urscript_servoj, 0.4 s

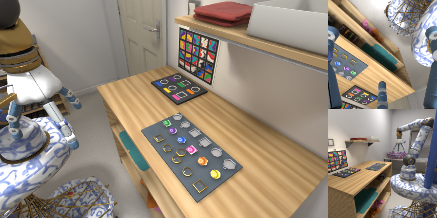R joints -6 -28 -57 113 -23 84 -135, 143 -285 275, 0 0 -100, 0 100 0, 142, tips 0 -82 147, 71 41 147, -71 41 147. Torso joints 459. Base. Camera 95 -672 556, 57 53 -63, 67 -75 -2
servoj([-0.0982, -0.4838, -0.9902, 1.9649, -0.4016, 1.4669, -2.3616])
rq_move(0)
set_thumb([0.000, -0.082, 0.147])
set_index([0.071, 0.041, 0.147])
set_middle([-0.071, 0.041, 0.147])
set_torso([0.459])
set_base([0.000, 0.000, 0.0000])

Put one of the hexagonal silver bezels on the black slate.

servoj([-0.0988, -0.4845, -0.9835, 1.9475, -0.3996, 1.4851, -2.3619])
set_torso([0.437])
